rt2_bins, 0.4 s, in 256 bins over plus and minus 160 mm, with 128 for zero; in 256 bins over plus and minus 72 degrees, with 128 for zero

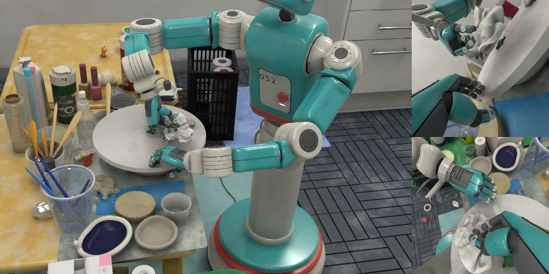R 372 -111 138, -58 56 -60, 70 -3 -71, 0, tips 11 26 81, 11 35 81, 4 30 42, -7 28 37, -14 27 33. L 446 -87 75, 9 -49 -86, 3 87 -49, 30, tips 10 -11 82, 14 -51 83, 3 -51 83, -8 -52 80, -19 -52 72. Camera 1139 474 793, -68 -45 -58, -57 82 4

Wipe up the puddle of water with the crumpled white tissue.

0 128 128 128 128 128 128 255 128 128 128 128 128 128 128 128 128 128 128 128 128 128 128 128 128 128 128 128 128 139 128 128 128 128 128 128 128 128 128 128 128 128 128 128 128
